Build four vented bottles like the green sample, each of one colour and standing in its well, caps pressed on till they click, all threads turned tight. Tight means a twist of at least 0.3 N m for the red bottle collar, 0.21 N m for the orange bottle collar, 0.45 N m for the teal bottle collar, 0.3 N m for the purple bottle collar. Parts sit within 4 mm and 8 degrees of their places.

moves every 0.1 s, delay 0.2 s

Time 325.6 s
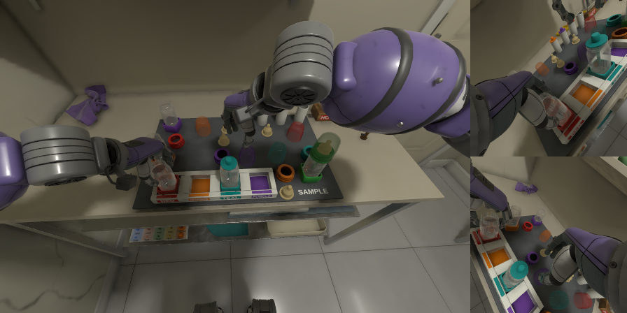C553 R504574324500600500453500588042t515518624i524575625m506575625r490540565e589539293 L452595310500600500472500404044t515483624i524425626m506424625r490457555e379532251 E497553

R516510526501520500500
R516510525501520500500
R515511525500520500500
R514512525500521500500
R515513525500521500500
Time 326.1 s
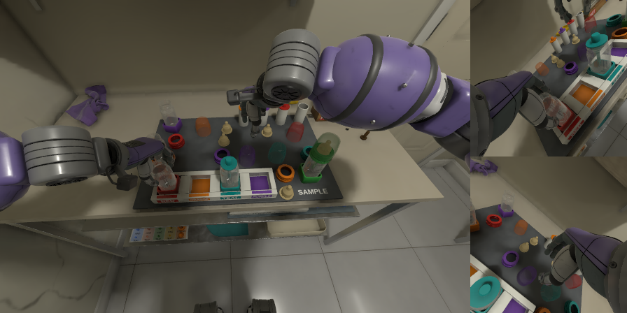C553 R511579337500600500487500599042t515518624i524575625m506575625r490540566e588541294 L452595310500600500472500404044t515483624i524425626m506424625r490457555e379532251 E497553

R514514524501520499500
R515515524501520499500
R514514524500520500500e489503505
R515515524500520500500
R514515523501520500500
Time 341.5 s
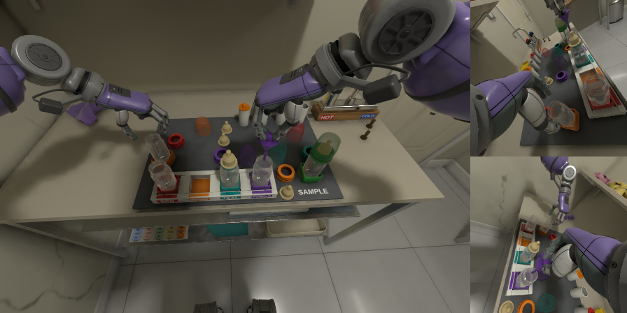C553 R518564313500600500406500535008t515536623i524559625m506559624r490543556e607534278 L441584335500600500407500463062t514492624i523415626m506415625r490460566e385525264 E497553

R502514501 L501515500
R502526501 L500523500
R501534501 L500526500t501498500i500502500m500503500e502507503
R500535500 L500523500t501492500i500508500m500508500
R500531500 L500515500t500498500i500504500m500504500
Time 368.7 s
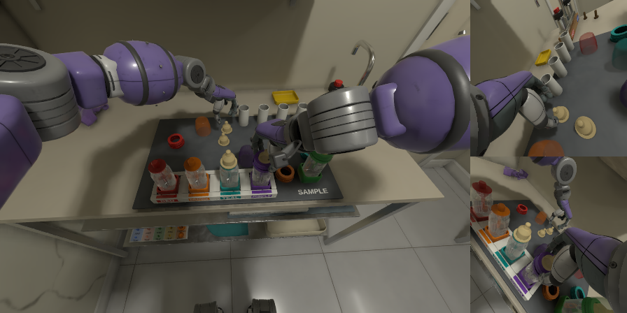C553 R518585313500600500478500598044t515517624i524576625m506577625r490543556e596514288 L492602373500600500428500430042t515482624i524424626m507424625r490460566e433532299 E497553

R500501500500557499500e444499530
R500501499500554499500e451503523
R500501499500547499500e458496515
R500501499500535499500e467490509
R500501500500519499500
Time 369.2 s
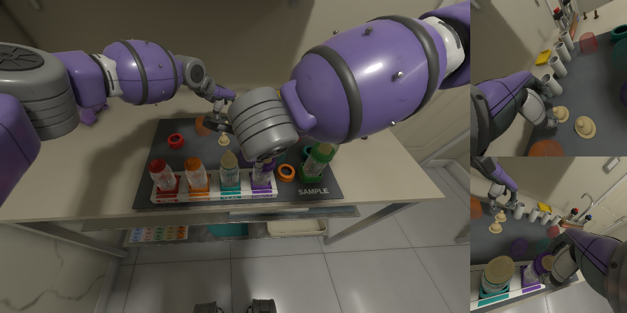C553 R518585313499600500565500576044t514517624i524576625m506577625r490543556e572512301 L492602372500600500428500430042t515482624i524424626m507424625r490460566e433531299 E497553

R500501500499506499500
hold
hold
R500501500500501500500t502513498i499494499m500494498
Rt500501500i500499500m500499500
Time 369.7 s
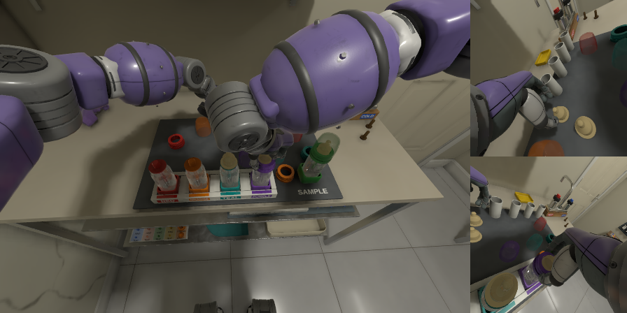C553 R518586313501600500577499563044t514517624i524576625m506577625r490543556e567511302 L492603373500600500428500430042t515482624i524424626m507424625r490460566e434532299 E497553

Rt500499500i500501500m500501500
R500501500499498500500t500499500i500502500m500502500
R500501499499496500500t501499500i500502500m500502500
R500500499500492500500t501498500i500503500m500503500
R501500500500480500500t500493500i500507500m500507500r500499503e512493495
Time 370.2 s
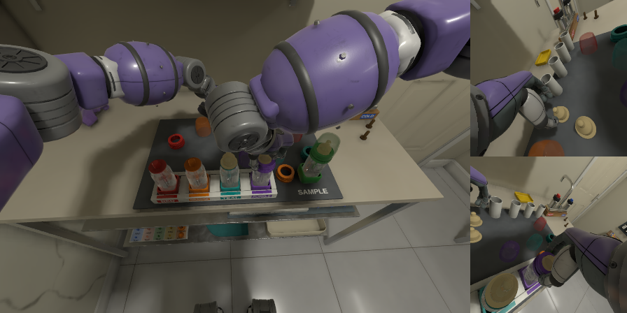C553 R518586313500600500577500564049t514515624i524579625m506579625r490543556e567512302 L492603373500600500428500430042t515482624i524424626m507424625r490460566e434532299 E497553

R501499501500467500500t500494500i499507500r500499505
R500499501500455500500t500497500i500503500m500503500r500499506e535491486
R500499500500448500500r500499506
R500499500500445500500i500499500r500499505e552493473
R501499500499444500500
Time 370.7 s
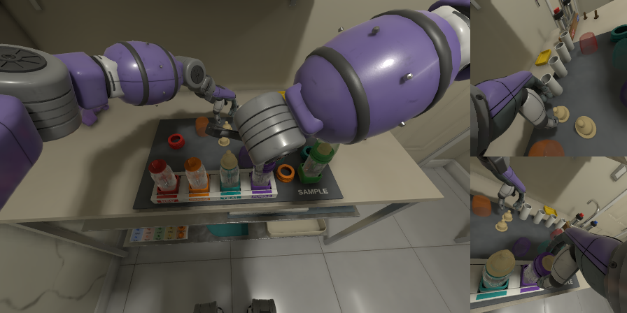C553 R518586313501600500526500597061t515509624i524585625m506585625r490541562e580508296 L492603373500600500428500430042t515482624i524424626m507424625r490460566e434532299 E497553

R500498500499443500500e551497464
R500498500500446501500r500500501
R500499501500451501500e525491475
R500500500499458501500
R500499500499462501500
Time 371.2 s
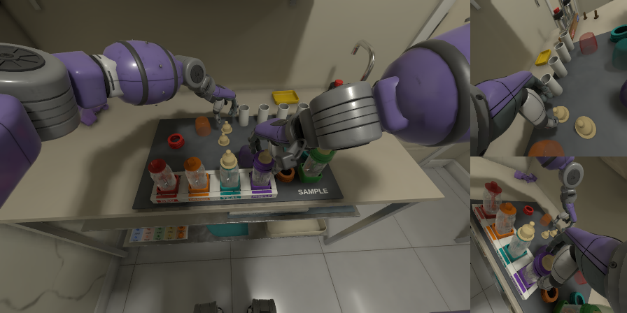C553 R518585313501600500436501577060t515509624i524585625m506585625r490541566e601506281 L492602373500600500428500430042t515482624i524424626m507424625r490460566e433532299 E497553

R500499501500468501500
R500498503501474501500e493490501
R500500502501477500500e506516502
R500501500500477500500
R500500500499471500500e511543506
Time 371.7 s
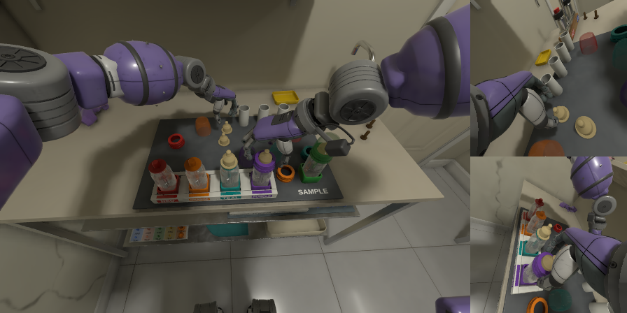C553 R518585313501600500406501533060t515509624i524585625m506585625r490541566e600500280 L492603373500600500428500430042t515482624i524424626m507424625r490460566e434532299 E497553

R500500500499462500500e506548511
R501500500500454500500
R500500500500449500500
R499500500500444500500e467512529
R499500500500444500500
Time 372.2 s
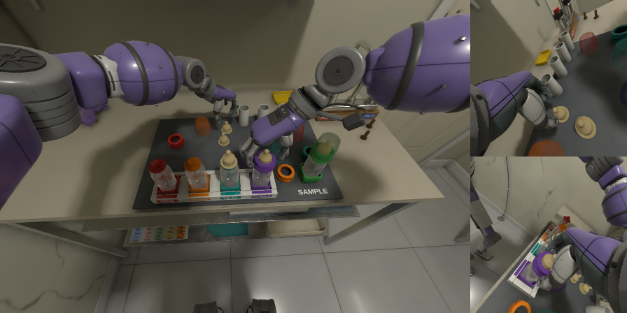C553 R518585313501600500406501465060t515509624i524584625m506585625r490541566e599519286 L492603373500600500428500430042t515482624i524424626m507424625r490460566e433532299 E497553

R499500500500446500500t500504500i500496500m500497500e459504527
R500500500500451500500t500510500i500491500m500491500
R500500500500460499500t500512500i500488500m500488500
R500501500500477499500t500501500i500499500m500499500e479498510
R500501500500494499500t501509499i499497500m500498499r500500499
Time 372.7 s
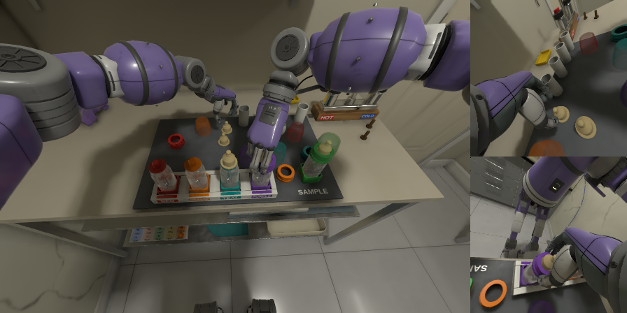C553 R518585313500600500466500406046t515516624i524577625m506578625r490541566e581522298 L492603373500600500428500430042t515482624i524424626m507424625r490460566e434532299 E497553

R501501500501516499500t501522496i499492499m500494498r500500497
R501500500501533500500t502530493i499486498m500488497
R501501500501547500500t502527493m500487497r500500497e536496480
R500501500500554500500t503529492i498483497m499484496r500500497
R500501500500557500500t504529492
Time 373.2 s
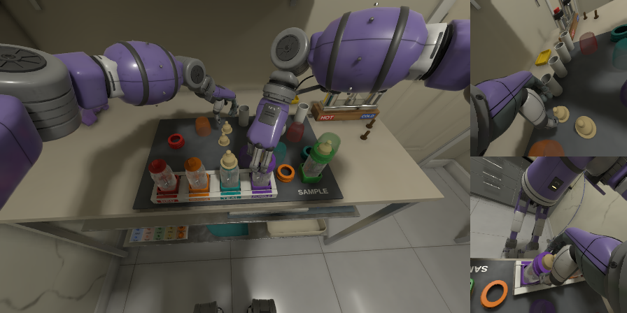C553 R518585313501600500439501421044t514519624i524577625m507578625r490541563e588521294 L492603373500600500428500430042t515482624i524424626m507424625r490460566e433532299 E497553

R500501500500557501500r500500497e536488470
R500501500501551501500
R500501500501546500500r500501497e514476481
R500501500500541500500
R500501500500536500500
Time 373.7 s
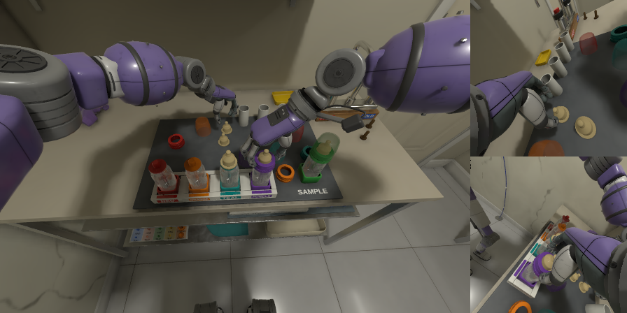C553 R518586313501600500400501502043t514518624i524576625m506577625r490541558e603514282 L492603373500600500428500430042t515482624i524424626m507424625r490460566e433532299 E497553

R500501500500532500500r500501498e504495494
R500501500500532500500e507513496
R500502500500536500500e508529499 Le499500499
R500501501500542500500e502533505 Le500501500
R500501501500548500500
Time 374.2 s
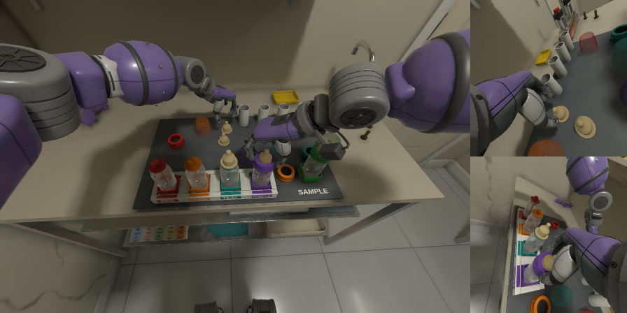C553 R518585313501600500418501558043t513518624i524576625m505577625r490542556e606514279 L492602373500600500428500430042t515482624i524424626m507424625r490460566e433532299 E497553

R500501502501553500500
R500501502501557500500
R500501501501559500500e451504539
R500501501500558499500t505530492r500501500e444499538
R499501501500558499500e439490533
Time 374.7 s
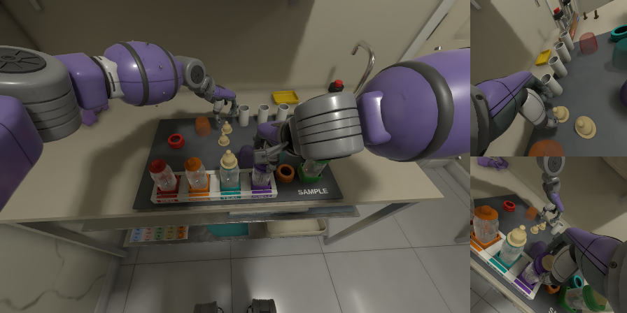C553 R518586313499600500497500600043t514518624i524576625m506577625r490542556e593522291 L492603373500600500428500430042t515482624i524424626m507424625r490460566e433533299 E497553

R499501501500554498500e443479525
R500500502500541498500e455472514
R501501501500530498500t511530492m500485496e468477507
R501500500500520499500t515529493i497486497e481485502
R501500500499513499500
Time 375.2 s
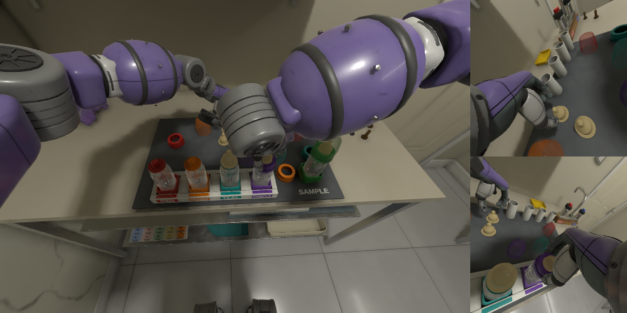C553 R518585313500600501569500572042t506519624i525575625m507578625r490543556e570512301 L492602372500600500428500430042t515482624i524424626m507424625r490460566e433532299 E497553

Rt517527493i496488497m499486496
R501501500500503500500t518526494
Rt519526494m498487497e499498500
Rt519527493
Rt517529492i497487497m498486496
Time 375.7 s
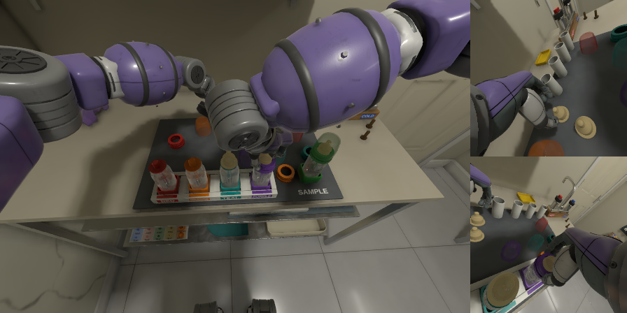C553 R518586314500600500576500565043t509518624i524575625m507577625r490543556e567511302 L492603373500600500428500430042t515482624i524424626m507424625r490460566e433532299 E497553

R500500501500500500500t511519497i498491499m499491498 L500503500
R500499501500495500500t502504500i499498500m500498500 L501509501
R500499501500492500500t500499500i500501500m501501500 L501517501
R500499500500495500500t500499500i500501500m501502500 L500523501
R500496500m500501500 L500524500t500496500i500505500m500504500
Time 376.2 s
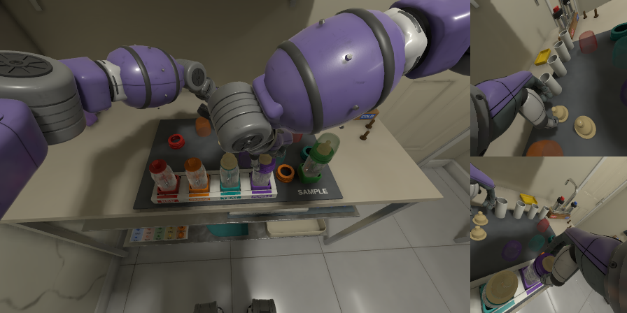C553 R518586314500600500571500570046t510516624i524576626m507578625r490543556e568510301 L492607373500600500428500430042t515482624i524424626m507424625r490460566e435535299 E497553

R500487500i500501500m500501500 L500519500t500495500i500506500m500510500
R501478500500498500500t501495500i500505500m500505500r500499501 L500512500t500495500i500506500m500505500
R502475500500493500500t503490500i500510500m500510500r500498505 L500505500t500496500i500506500m500505500
R503479501500486500500t504492500i499508500m500507500r500497506 Lt500496500m500503500
R505486502500475500500m499502500r500498506e526488486 Lt500496500
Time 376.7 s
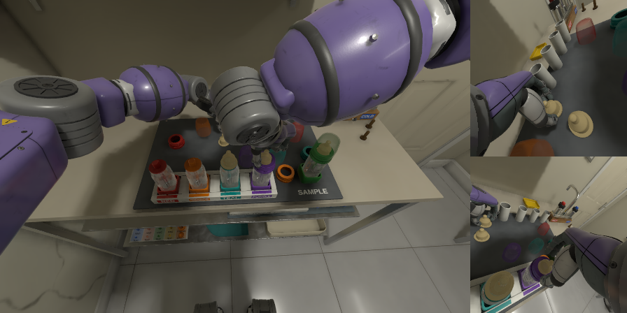C553 R518579314500600500567500574057t511511624i524582626m507584625r490542557e571506299 L492615373500600500428500430030t515476624i524432626m507432625r490460566e437541298 E497553

R507492503500466500500r500499505e536491481 L500497500t500498499i500503499
R509496503500462500500t501500500r500500504 L500489499500501500500t501488497i499507498m499505498r500500498
R509497503500461500500 L499476496500505500500t502480494i498511497m499509496r500500497e490484500
R509499503500461500500 L496460487499512500500r500500497e480477498
R508499503500460500500 L492450476499518500500t502483495i499511497m500508497r500500497e468472493
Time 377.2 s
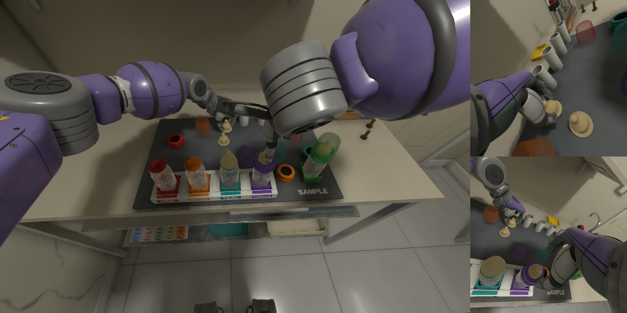C553 R521574315500600500517500598064t514507624i523586626m506587625r490540565e589503289 L492610372500600500427500432023t515473624i524434625m506436625r490460564e435538298 E497553

R508499503500461500500 L489449463500522500500t501485496m500507498r500500497e459473488
R509499503500461500500 L487452453500523500500t501486496i499510497r500500497e456474483
R509500503499461500500 L485459447499523500500t501487497i499508498m500505499r500499497e457479479
R508500503499461500500 L484464444499523500500t501489498i499506499m500504499r500499497e460483477
R508500504500461500500 L483469441499524500500t500491498i499505499m500503499e462490476
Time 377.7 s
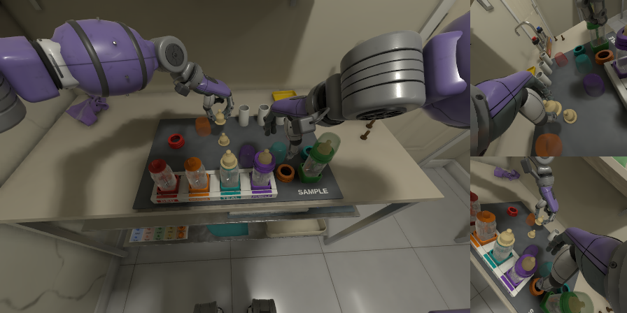C553 R526573317501600499450501587064t514507624i523586626m506587625r490540566e608509274 L486586354500600501407500462020t515472624i524436625m506437625r490459559e415525292 E497553

R508499504501462500500 L483473441499523500500t500495499i499504499m500502499r500499498e466491475
R509501503500462500500 L482479440498523500500t500497499i499503499m500501499e469496475
R508500504500461500500 L483481441499522500500t500499500i500502499m500499500r500499501e471496474
R508502503500461500500 L484494445498520500500t500499500i500501499r500500503e476502477
R507500503500460500500 L487502455499517500500r500501503e482502481
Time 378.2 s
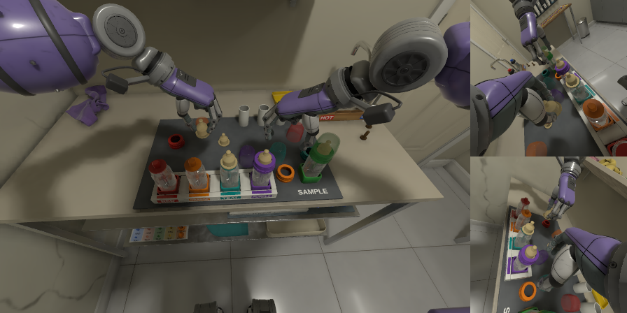C553 R530573318501600500407501537064t514507624i523586626m506587625r490540566e612512270 L478573324500600501400500501022t515473624i524436625m506436625r490458557e398520279 E497553

R508501503500460500500 L492508472499511500500t501497500i499502500m500501500r500501502e490504489
R508504503499460500500 L496513487498506500500t501494499i499503500m500502500
R508504503500461500500 L499509497m500502499r500500499
R508504503500460500500 Li500505499m500503499
R508506503500460500500 Lt500496499
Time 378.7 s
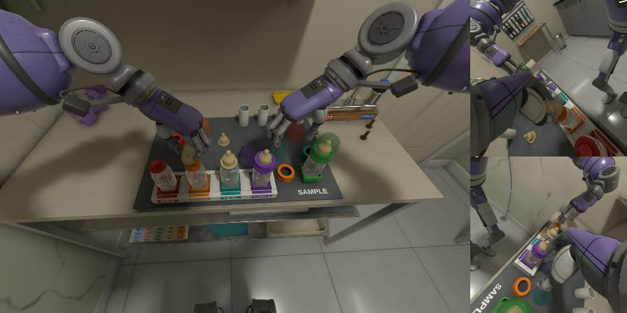C553 R534575320501600500405500469064t514507624i523586626m506587625r490540566e606517279 L474577311500600500402500518022t515473624i523435626m506436625r490459560e392523274 E497553

R508509503500461500500e475503524 Lt500497499i500504499m500502500r500500501
R508513503500462500500 Li499503499m500501500r500500502
R508519503500464499500 Lt501497500i499502500r500501503
R506535503500473499500 Lt501498500r500501503
R503550502500484499500e485522512
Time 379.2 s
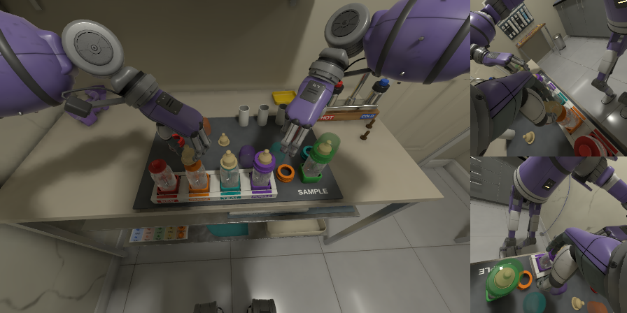C553 R538580322500600500445500416064t514507624i523586626m506587625r490540566e595521290 L474577311500600500402500518023t515474624i524436626m506437625r490459561e393523274 E497553

R502556500e490521507 Li500502499m500499500r500500502
R501551500501498500500
R500537500 Lm500501500
R500525500 Lm500501500r500500501
R500511500
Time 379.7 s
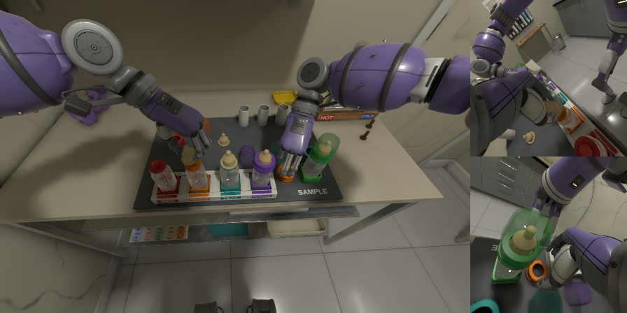C553 R539604322500600500459500409064t514507624i523586626m506587625r490540566e589532294 L474577311500600500402500518024t515475625i524436626m506436625r490459564e393523274 E497553

R500504500 Lr500500501
hold
hold
L502501500
L503503500
L502506500
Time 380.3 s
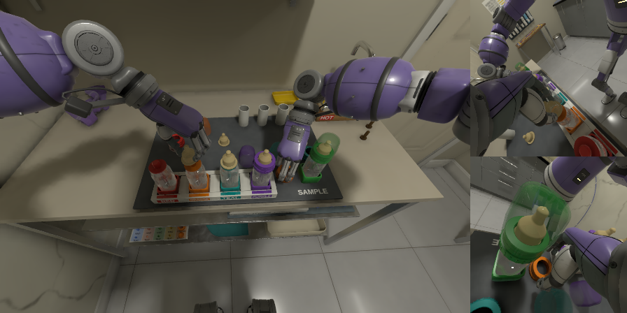C553 R539607322500600500458500409064t514507624i523586626m506587625r490540566e589533294 L474577311500600500402500518024t515475625i524436626m506436625r490459565e393523274 E497553

L501508500i500502500
L500511500
L500511500
L500510500
L500506500t500499500i500501500
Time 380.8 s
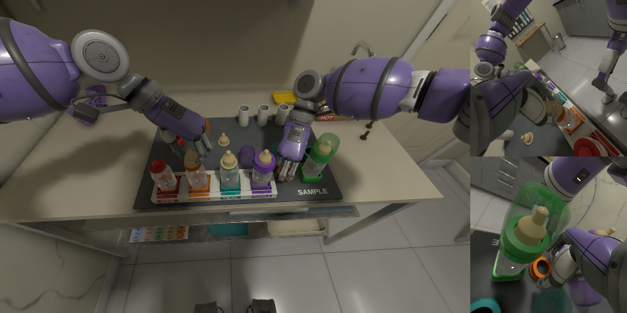C553 R539607322500600500458500409064t514507624i523586626m506587625r490540566e589533294 L475581311500600500402500518024t515475625i524436626m506436625r490459565e393525275 E497553

L500504500
L500502501501498500500t500501500i500499500m500499500
Lt500501500m500498500
Lt500502500i500498500m500497500
Lt500502500i500497500m500497500
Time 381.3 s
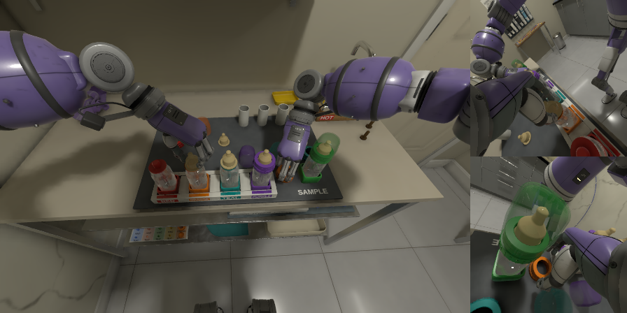C553 R539607322500600500458500409064t514507624i523586626m506587625r490540566e589533294 L475583311500600500401500517026t515476625i524435626m506436625r490459565e393526274 E497553

L500500499500499500500t500505500i500493500m500494500
Lt500505500i500492500m500492500r500500501
L500498500500498500500t500499500i499499500m500498500
L500490500t500502500i499497500m500496500
L500480501i500498500
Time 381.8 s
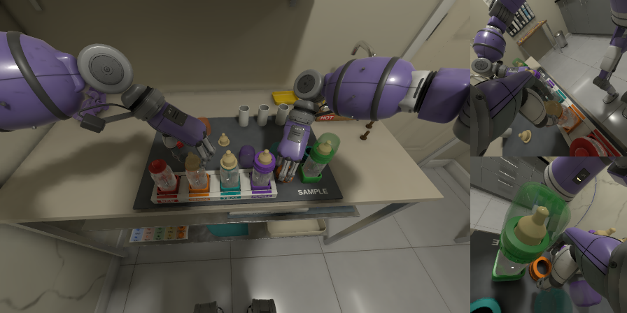C553 R539607322500600500458500409064t514507624i523586626m506587625r490540566e589533294 L475583311500600500401500515039t515481625i524427626m506427625r490459565e393525274 E497553

L502475508500497500500t500502499i500497499
L506477519500494500500e508487508
L512491537499489500500e518490518
L517508552499486500500
L520522562500483500500
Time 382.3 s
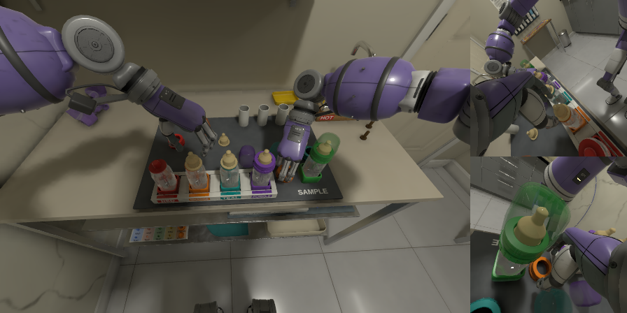C553 R539607322500600500458500409064t514507624i523586626m506587625r490540566e589533294 L476573316500600500400500509042t515482624i524425625m506425625r490459566e396521277 E497553

L519531561501482500500
L518537559501482500500e537516527
L517541554501483500500e538518524
L515543546501484500500e535521519
L510538532502487500500e526520512
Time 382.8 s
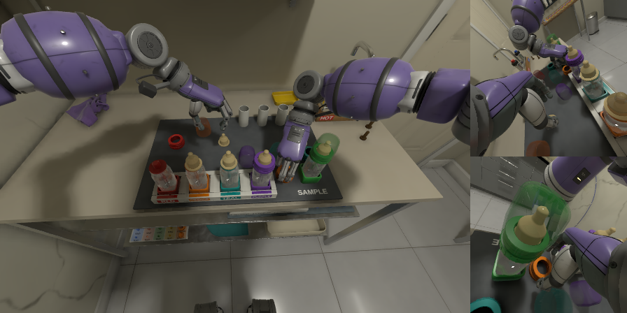C553 R539607322500600500458500409064t514507624i523586626m506587625r490540566e589533294 L486587346500600499402500479042t515482624i524425625m506425625r490459566e415528292 E497553

L505532517501491500500
L502524507
L500513502
hold
hold
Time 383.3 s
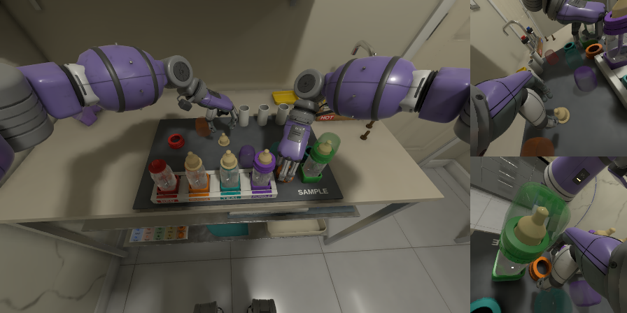C553 R539607322500600500458500409064t514507624i523586626m506587625r490540566e589533294 L489602357500600499407500463042t515482624i524425625m506425625r490459566e423535295 E497553

hold
L500508500
L501516500
L501524499
L500524500t500497500i500502500m500503500
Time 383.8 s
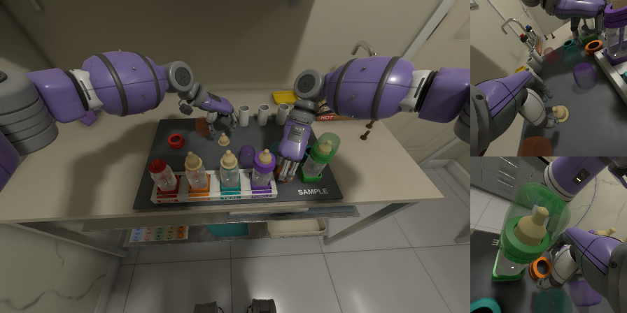C553 R539607322500600500458500409064t514507624i523586626m506587625r490540566e589533294 L489606358500600499407500463042t515482624i524425625m506425625r490459566e423537295 E497553

L500521500t500492500i500508500m500505500
L500513500t500495500i500510500m500505500
L500506500t500497500i500505500m500505500
Lt500498500i500503500m500505500
Lt500497500m500504500
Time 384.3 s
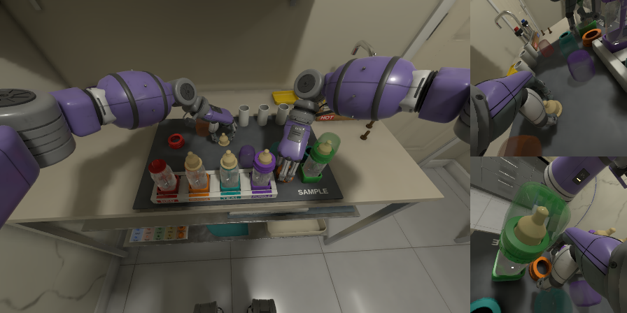C553 R539607322500600500458500409064t514507624i523586626m506587625r490540566e589533294 L489614357500600500407500464029t515476624i524433625m506430625r490459566e425543295 E497553

L500499500
L500493500t501491498i499505499m500505498r500500499e498491501
L498485497t502481495i499510497m500509496r500500497
L490475488t502476492i498512496m499512495
L482469476t502479494m499510496r500500497
